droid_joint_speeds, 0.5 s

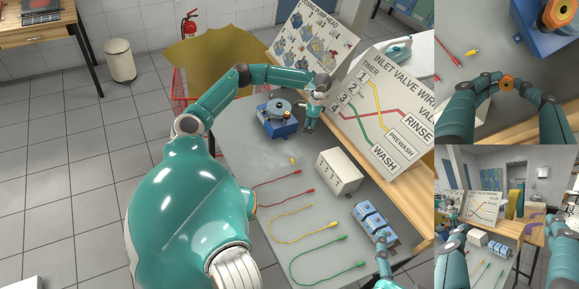R joints 11 63 65 132 99 -66 94, 376 -366 427, 88 47 -7, 48 -88 4, 126, tips 0 -75 146, 12 74 147, -12 74 147. L joints 98 61 -75 75 -83 90 90, 576 268 122, 0 0 -100, 58 81 0, 18, tips 0 18 145, 12 -14 146, -12 -18 146. Torso joints 457. Base. Camera -79 -435 1050, 21 61 -76, 94 -34 -1

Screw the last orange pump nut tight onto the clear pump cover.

[0.00, 0.00, 0.00, 0.00, 0.00, 0.00, 0.00, 0.00, 0.000, 0.000, 0.000, 0.000, 0.000, 0.000, 0.000, 0.000, 0.000, 0.07, 0.40, 0.02, 0.00, 0.10, 0.17, 1.38, 0.98, 0.000, 0.000, 0.000, 0.000, 0.000, 0.000, 0.000, 0.000, 0.000, 0.000, 0.000, 0.000, 0.000]
